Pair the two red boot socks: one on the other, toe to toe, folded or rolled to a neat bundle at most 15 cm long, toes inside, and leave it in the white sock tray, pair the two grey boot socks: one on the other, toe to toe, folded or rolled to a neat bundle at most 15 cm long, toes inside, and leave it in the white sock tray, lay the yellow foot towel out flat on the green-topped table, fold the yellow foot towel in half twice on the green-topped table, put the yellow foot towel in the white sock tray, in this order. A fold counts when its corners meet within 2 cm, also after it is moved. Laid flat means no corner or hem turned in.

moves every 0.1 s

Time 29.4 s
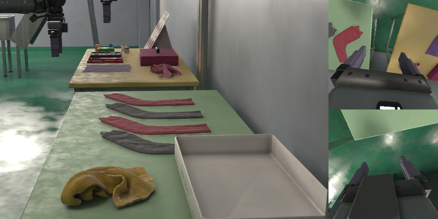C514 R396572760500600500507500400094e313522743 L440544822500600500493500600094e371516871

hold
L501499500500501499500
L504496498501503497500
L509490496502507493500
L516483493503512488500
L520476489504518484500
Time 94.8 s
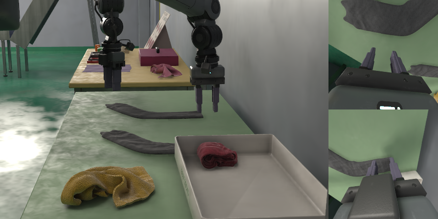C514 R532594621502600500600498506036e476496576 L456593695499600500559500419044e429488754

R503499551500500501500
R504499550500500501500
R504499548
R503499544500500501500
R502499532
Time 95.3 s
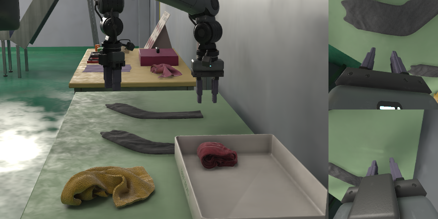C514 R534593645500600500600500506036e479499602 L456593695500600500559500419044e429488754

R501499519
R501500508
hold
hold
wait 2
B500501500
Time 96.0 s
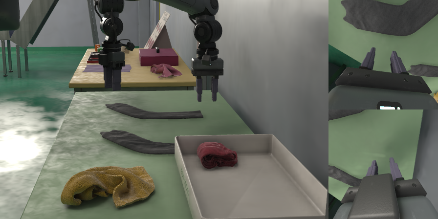C514 R535593650500600500600500506036e479500608 L456593695500600500559500419044e429488754

B502508500
B506521500
B510535500
B513546501
B515553501
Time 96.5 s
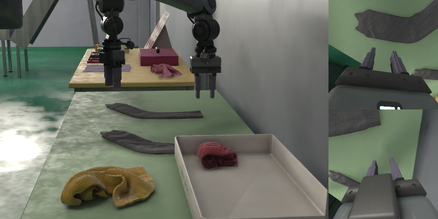C514 R534593665500600500600500506036e478500623 L455593710500600500559500419044e428488768

B516554501
B515550500
B512542500
B508530500
B504515500
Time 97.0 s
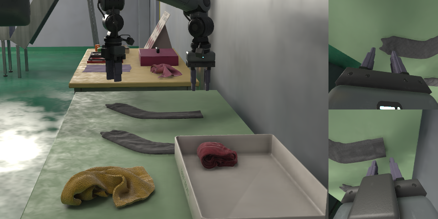C514 R532593693500600500600500506036e476500649 L453593738500600500559500419044e426488795

hold
hold
hold
hold
hold
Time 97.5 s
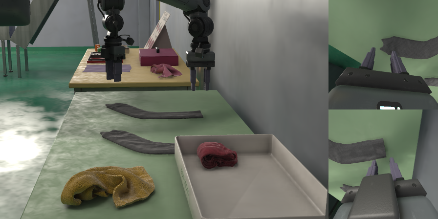C514 R532593692500600500600500506036e476500650 L453593737500600500559500419044e426488796

hold
L500500500
hold
hold
hold
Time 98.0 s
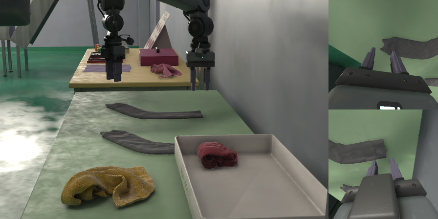C514 R532593693500600500600500506036e476500650 L453593737500600500559500419044e426488796

R500508501 L499508498
R501519502 L498519496
R500532503 L497532494
R501541504500501500500 L497541493500501500500
R501540503 L497540494
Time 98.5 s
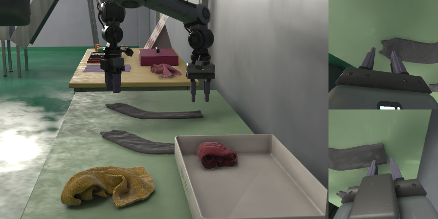C514 R533604694500600500600500506036e474509657 L453604735499600500559500419044e428498793

R501532502 L498533497
R501521501 L499521499500500499500
R500512501500500500492 L500511499500500499489
R498505500 L503505497
R496503499500500500484 L503503495500500500479
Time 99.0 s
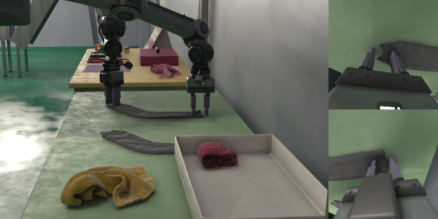C514 R532616695500600500600500505029e471517664 L452616734500600500558499419044e429505790

R494503498 L503502494
R493503499500500500490 L503502494501500500471e504498491
R492503499 L502503495
R493503499 L501503496501500501497
L500503497500500501494
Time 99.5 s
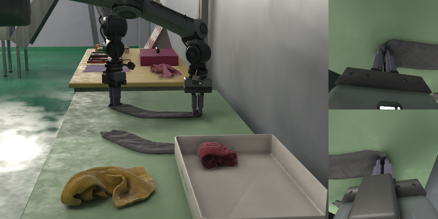C514 R530616694500600500600500505011e473516658 L455616731501600500558500419010e431504786

R496503499
L497502500500500501508
R497503499500500500495 L498503500501500500495
R497503499500500500495
R497503499500500500495
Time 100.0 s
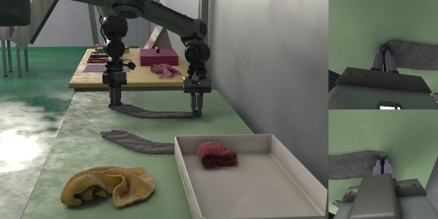C514 R530616694500600500600500505011e473515657 L455616730501600500558500419011e431504786

L498503500500500501500
hold
hold
hold
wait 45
R498497500 L497496501
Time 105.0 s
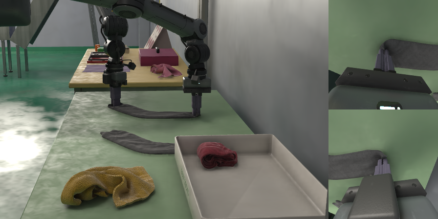C514 R530616694500600501600500505003e474515657 L455616730500600500558500418002e431505786

R498489500 L497488501
R500475500 L499476500
R502463499 L501465500
R501458500 L501458500
R500459500 L500458500
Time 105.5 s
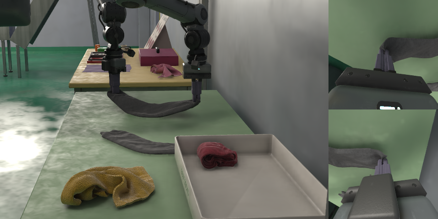C514 R529601694500600500600500505003e476506650 L455601730500600500558500418002e430495789

R500460500e502471493 L499460500e496472504
R500462500e501469496 L500463500e495473505
R500471500e500477497 L501472500
R499483500 L500483500
R499493499 L499492500
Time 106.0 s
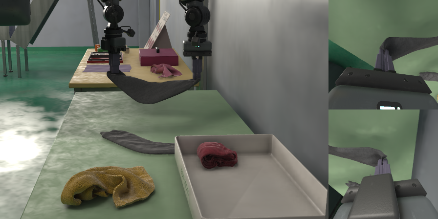C514 R529584694500600500600500505003e477493647 L455584730500600500558500418002e428483791

hold
hold
R500500501
hold
hold
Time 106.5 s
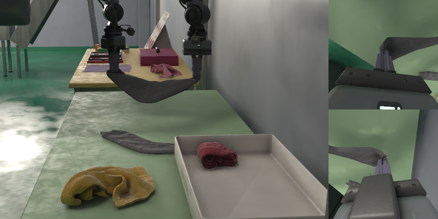C514 R529583694500600500600500505003e477493647 L455583730500600500558500418002e428483791

B500499500
B498494500
B496485500
B493474500
B491465499
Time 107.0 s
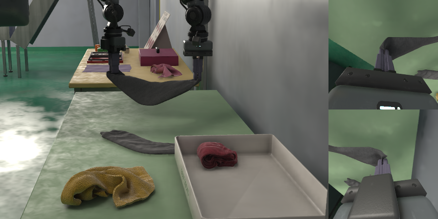C514 R530583686500600500600500505003e477493640 L455583722500600500558500418002e428483785

B489457499
B487450499
B485444499
L500500498 B484440499
B483438499
